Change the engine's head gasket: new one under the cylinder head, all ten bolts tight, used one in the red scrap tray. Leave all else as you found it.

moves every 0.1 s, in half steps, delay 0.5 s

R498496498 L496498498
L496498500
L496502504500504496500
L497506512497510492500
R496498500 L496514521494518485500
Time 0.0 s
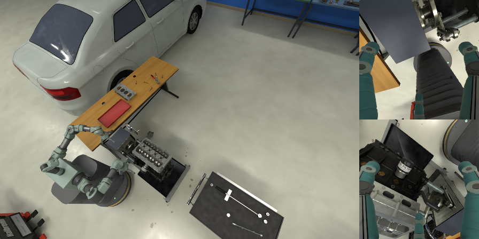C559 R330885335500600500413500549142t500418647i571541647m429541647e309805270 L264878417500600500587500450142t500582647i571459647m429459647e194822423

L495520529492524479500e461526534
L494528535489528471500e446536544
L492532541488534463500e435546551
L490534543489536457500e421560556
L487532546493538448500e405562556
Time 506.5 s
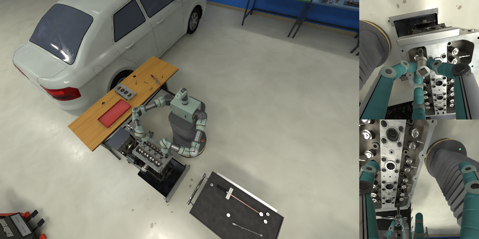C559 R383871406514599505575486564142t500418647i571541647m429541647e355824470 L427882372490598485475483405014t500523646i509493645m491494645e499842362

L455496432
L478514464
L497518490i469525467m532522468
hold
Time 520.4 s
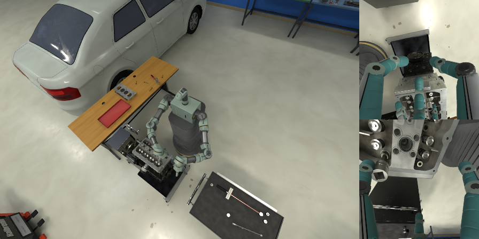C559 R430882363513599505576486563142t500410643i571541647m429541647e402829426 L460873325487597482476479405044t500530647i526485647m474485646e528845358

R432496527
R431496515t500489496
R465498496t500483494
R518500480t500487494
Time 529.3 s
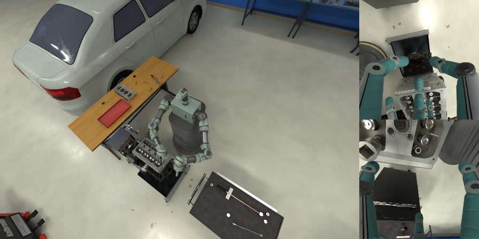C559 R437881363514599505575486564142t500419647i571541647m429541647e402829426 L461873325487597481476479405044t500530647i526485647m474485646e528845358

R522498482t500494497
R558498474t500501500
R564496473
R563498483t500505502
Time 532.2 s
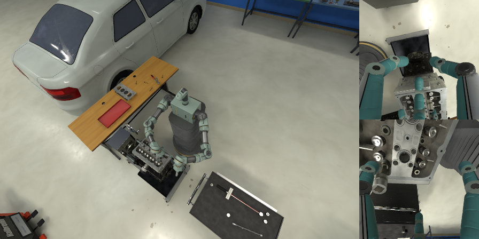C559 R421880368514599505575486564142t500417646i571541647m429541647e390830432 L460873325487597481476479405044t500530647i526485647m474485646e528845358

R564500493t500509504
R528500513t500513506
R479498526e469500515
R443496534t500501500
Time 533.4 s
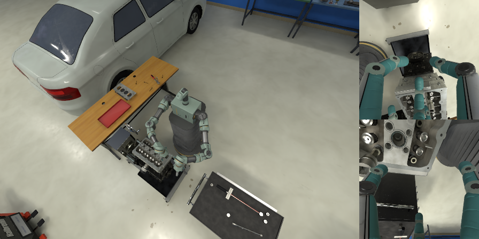C559 R427880369514599505575486565142t500427650i571541647m429541647e391829431 L461873325487597481476479405044t500530647i526485647m474485646e527845358

R560500496t500510505
R523500512t500513506
R476498525t500506503
R445496534t500500499
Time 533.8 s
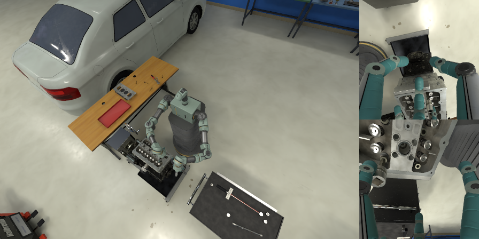C559 R427881365514599505575486564142t500413645i571541647m429541647e395829429 L460873325488597482476479405044t500530647i526485647m474485646e527845358

R437496535t500498499
R430496527t500494498
R431496513t500488496
R471496495t500484494
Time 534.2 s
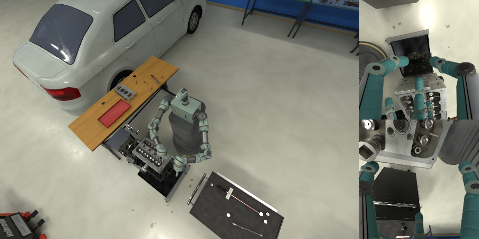C559 R437881363514599505575486564142t500419647i571541647m429541647e402829426 L461873325487597481476479405044t500530647i526485647m474485646e528845358

R524498481t500494498
R558498474t500501500
R562496473
R563498483t500505502
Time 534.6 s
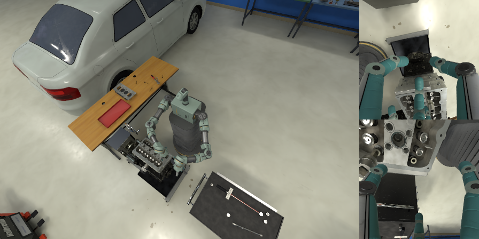C559 R427880369514599505575486565142t500425649i571541647m429541647e391829431 L461873325487597481476479405044t500530647i526485647m474485646e527845358

R562500496t500510505
R524500514t500513506
R474496525
R443496532t500500499
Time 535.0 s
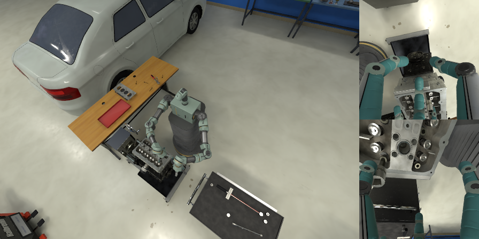C559 R427880365514599505576486564142t500413645i571541647m429541647e395829429 L460873325488597482476479405044t500530647i526485647m474485646e527845358

R439496535
R432496527t500493497
R431496513t500486496
R467498493t500483495
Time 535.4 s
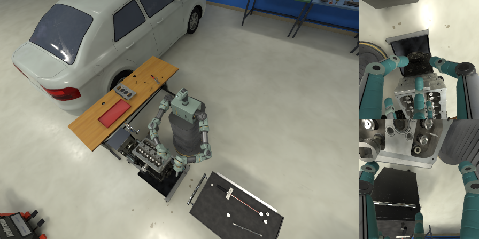C559 R437881363514599505575486564142t500419647i571541647m429541647e402829426 L461873325487597481476479405044t500530647i526485647m474485646e528845358

R522498482t500493498
R558498474t500501500
R564494473t500503501
R564496481t500505502
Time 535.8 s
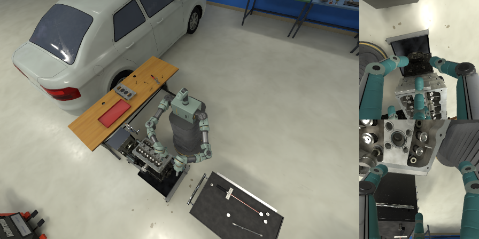C559 R427880369514599505575486565142t500427649i571541647m429541647e391830431 L461873325487597481476479405044t500530647i526485647m474485646e527845358

R562498496t500510505
R524500514t500513506
R475498527t500506502e467498515
R443496534t500500499
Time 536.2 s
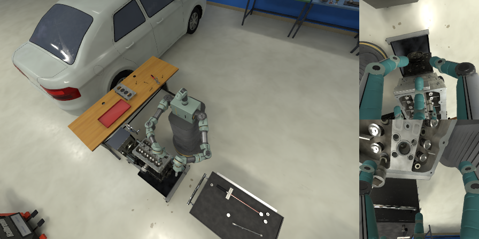C559 R428880365514599505576486564142t500411644i571541647m429541647e398829428 L460873325487597482476479405044t500530647i526485647m474485646e528845358

R437496535
R432496525t500493498
R431496513t500487496
R469496493t500483495
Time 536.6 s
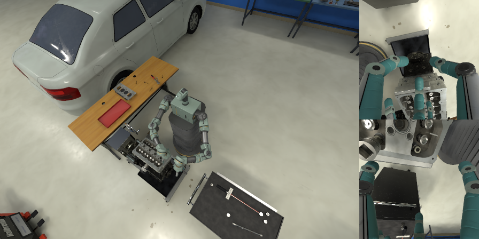C559 R436880363514599505575486564142t500420648i571541647m429541647e400829427 L461873325487597481476479405044t500530647i526485647m474485646e528845358

R522498482t500494498
R558498474t500501500
R564496475
R563498483t500505502
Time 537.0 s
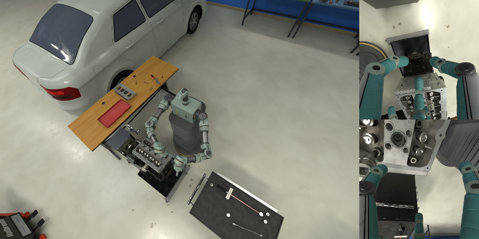C559 R427880369514599505575486565142t500426649i571541647m429541647e391829431 L461873325487597481476479405044t500530647i526485647m474485646e527845358

R560500496t500510504
R523500512t500513505
R474498525t500505502
R443496532t500499500
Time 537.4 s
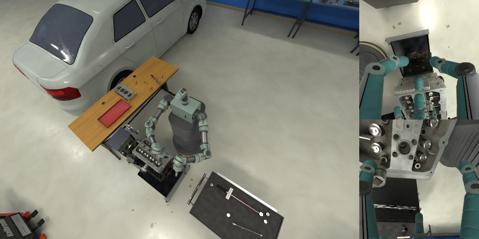C559 R427880366514599505575486564142t500414645i571541647m429541647e395828429 L460873325488597482476479405044t500530647i526485647m474485646e527845358

R437496535
R432496527t500494498
R429496515t500488496
R446496504t500484494
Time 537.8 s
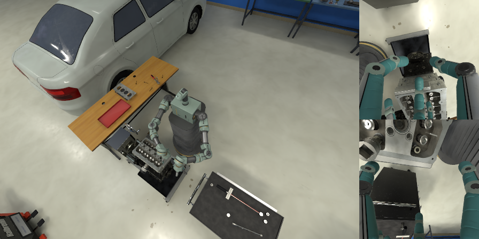C559 R436880363514599505575486564142t500420647i571541647m429541647e400828427 L461873325487597481476479405044t500530647i526485647m474485646e528845358

Rt500494498
Rt500501500
R503496506
hold
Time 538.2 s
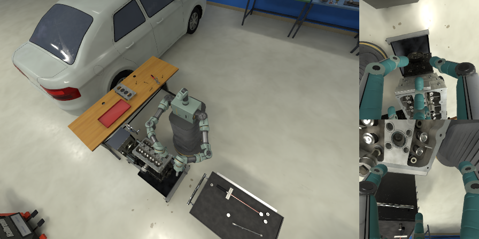C559 R427879369514599505575486565142t500426650i571541647m429541647e391829431 L461873325487597481476479405044t500530647i526485647m474485646e527845358

R502498504
R522498496
R545498485
R560496476
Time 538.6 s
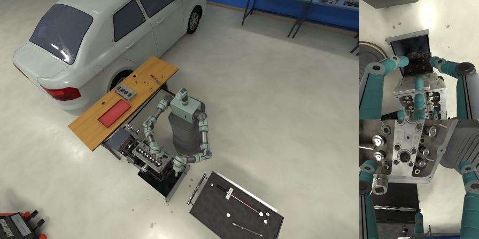C559 R422880368514599505575486564142t500415646i571541647m429541647e390829432 L460873325488597482476479405044t500530647i526485647m474485646e527845358

R562496473
R566498481
R566500493t500509505
R529500511t500514507
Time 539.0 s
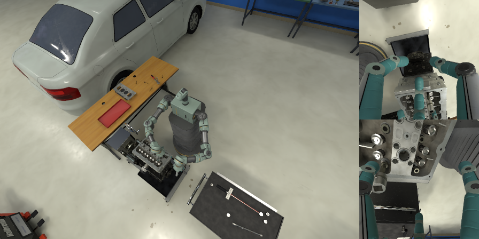C559 R423879368514599505575486564142t500418646i571541647m429541647e391829432 L460873325487597481476479405044t500530647i526485647m474485646e528845358

R478496524t500509504
R443494534t500501500
R435496537
R432496527t500494498
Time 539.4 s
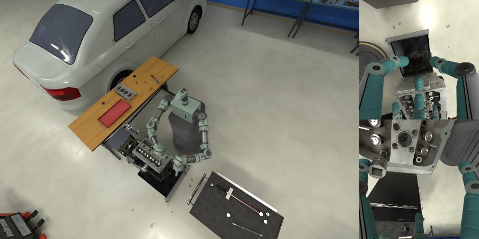C559 R431879363513599505576486563142t500407641i571541647m429541647e400828427 L460873325488597481475479405044t500530647i526485647m474485646e528845358

R433496513t500488496
R473496493t500485494
R524498481t500495498
R558498476t500501500
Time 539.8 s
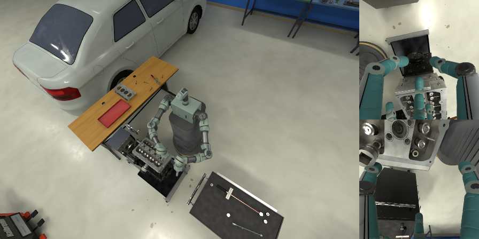C559 R434879366514599505575486565142t500424649i571541647m429541647e398829428 L461873325487597481476479405044t500530647i526485647m474485646e528845358

R564496475
R565496483
R564498493t500511505
R525500511t500515507
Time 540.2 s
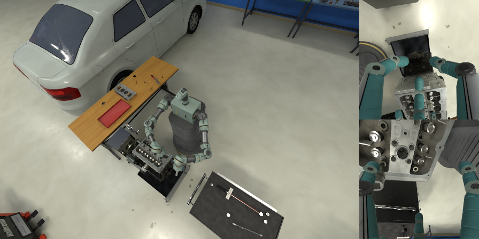C559 R423879368514599505575486564142t500417646i571541647m429541647e391829432 L460873325488597481476479405044t500530647i526485647m474485646e527845358

R476498525t500508503
R443496534t500501500
R437496535t500497499e446498526
R432496527t500493498
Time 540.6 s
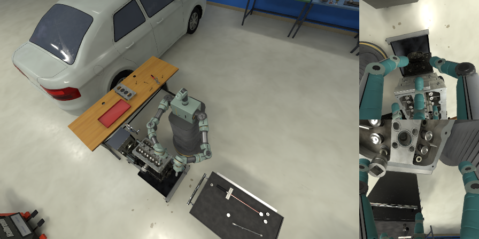C559 R433879363514599505576486564142t500409642i571541647m429541647e402828426 L460873325487597481476479405044t500530647i526485647m474485646e528845358

R433496513t500487496
R473496495t500485494
R524498483t500495498
R558498476t500501500
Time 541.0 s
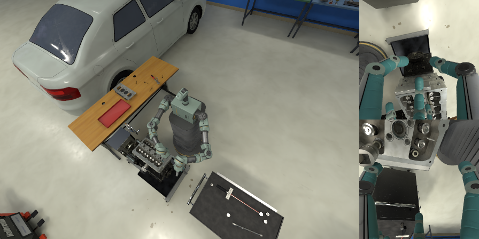C559 R434879366514599505575486565142t500424649i571541647m429541647e398829428 L461873325487597481476479405044t500530647i526485647m474485646e528845358

R562496473t500503501
R564496481t500505502
R562498494t500511505
R525500511t500513506
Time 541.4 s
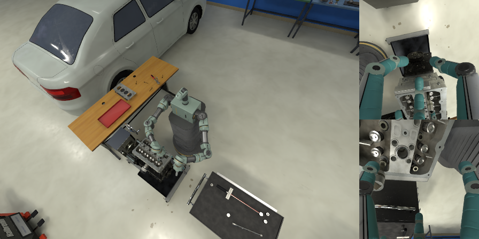C559 R423879368514599505575486564142t500416646i571541647m429541647e391828432 L460873325488597481476479405044t500530647i526485647m474485646e527845358

R474498525
R443496534t500500499
R437496537t500498499
R432496527t500493498
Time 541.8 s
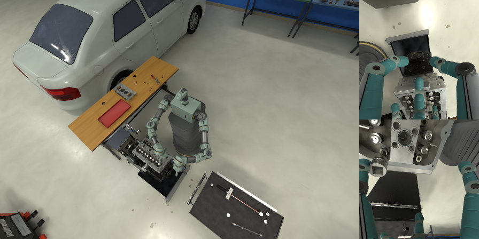C559 R432879363514599505576486564142t500408642i571541647m429541647e400828427 L460873325487597481475479405044t500530647i526485647m474485646e528845358

R435496513t500487496
R473498493t500485495
R524498481t500496498
R556498476t500501500
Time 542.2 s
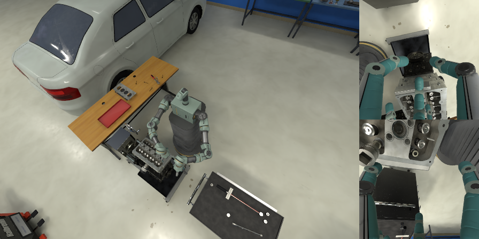C559 R434879366514599505575486565142t500424649i571541647m429541647e398828428 L461873325487597481476479405044t500530647i526485647m474485646e528845358

R564494475t500503501
R565496483
R564500493t500511505
R525500511t500515507
